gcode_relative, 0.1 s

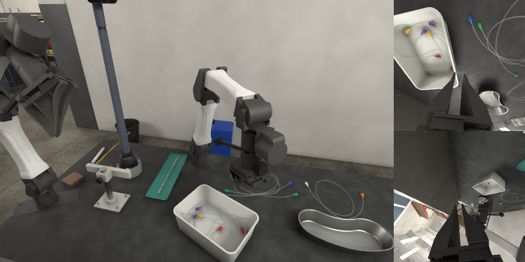R 280 -144 374, 65 39 -65, -76 38 -53, 11. L 367 303 139, 11 -1 -99, -12 99 -2, 18. Camera 777 -7 602, -81 33 -49, 38 92 0

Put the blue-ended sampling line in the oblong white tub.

T2 G91 G1 X-6.3 Y12.5 Z0.7 A-0.5 B0.2 C7.9 S17.5
